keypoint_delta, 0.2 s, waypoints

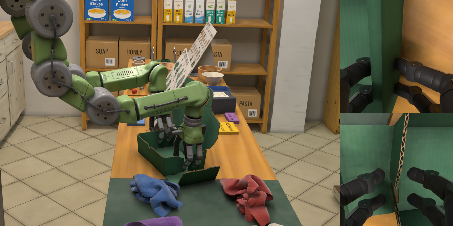R 78 706 1552, -8 99 14, -45 -16 88, 26, tips 18 -21 147, 18 21 147, -18 22 146, -18 -21 146. L -6 718 1775, 12 97 -23, -44 26 86, 4, tips 18 3 141, 18 -16 144, -18 -17 144, -18 3 142. Base. Camera 1592, 1 33 95, 100 -3 0

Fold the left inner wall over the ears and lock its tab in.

R500502500488495524512504478t500509496i500488495m500487495r500512495 L499505500501499496497501504t500484489i500534481m500532482r500469477 B500500500
